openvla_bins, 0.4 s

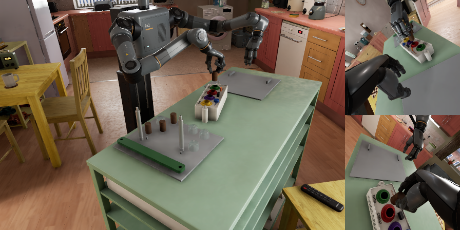R 225 -238 1327, 6 87 50, 95 -20 24, 22, tips 17 26 124, 25 65 125, 6 64 124, -14 43 56. L 443 -310 1438, 5 87 49, 48 -45 75, 43, tips 16 -17 124, 26 -76 125, 6 -76 124, -13 -40 66. Base. Camera 1512, -5 -87 -49

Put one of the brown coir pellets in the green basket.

133 141 162 129 120 123 19 128 128 128 128 128 128 128 128 128 128 128 128 128 128 128 128 128 128 115 128 128 128 128 128 128 128 128 128 128 128 128 128 128 128
